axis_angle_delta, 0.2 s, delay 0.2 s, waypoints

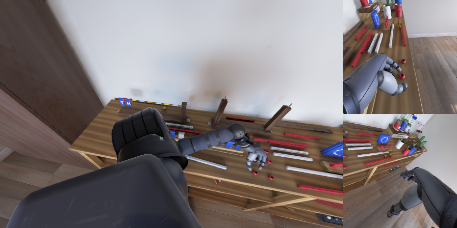R 511 -201 1177, 0 0 -100, 100 0 0, 96, tips 15 -12 123, 21 106 124, 4 106 125, -13 107 122, -28 104 102. L 534 124 901, -15 -53 -84, -97 25 1, 21, tips 15 -22 124, 15 -73 126, 7 -43 74, -9 -40 66, -21 -39 60. Base. Head 70 46. Camera 78 75 1487, 24 65 -72, 94 -34 0

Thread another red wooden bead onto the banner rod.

right position: -0.1 -0.1 0.0
left position: 1.3 -0.8 -1.0; rotation: -0.02 -0.91 0.41 0.5; gripper: 2.2; thumb: 0.0 0.0 0.0; index: 0.0 0.0 0.0; middle: 0.0 0.0 -0.1; ring: 0.0 0.1 -0.2; little: 0.0 -0.1 -0.1
base: 0.0 0.0 0.0
head: -0.2 0.0
